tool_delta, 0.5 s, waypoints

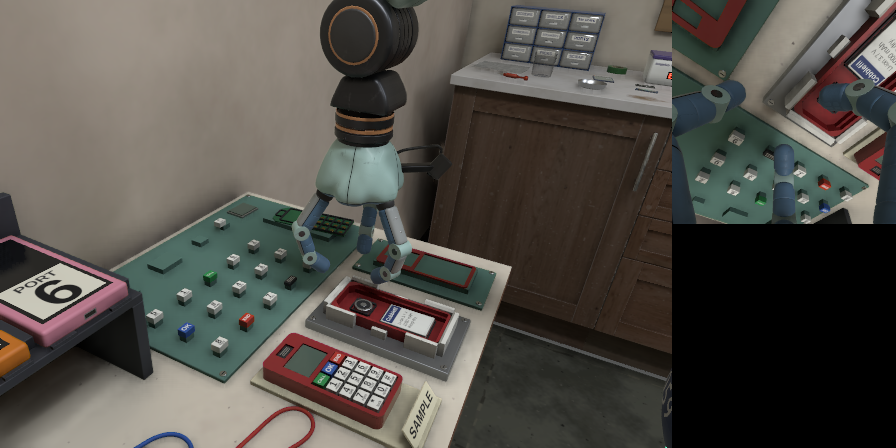R 41 304 490, 2 100 -1, -31 0 -95, 60, tips 0 -40 144, 32 19 141, -32 19 141. Base. Camera 345, 3 46 89, 100 -6 0

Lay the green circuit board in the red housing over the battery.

R462439499501505578495t500503497i497498498m503498497 B500500500
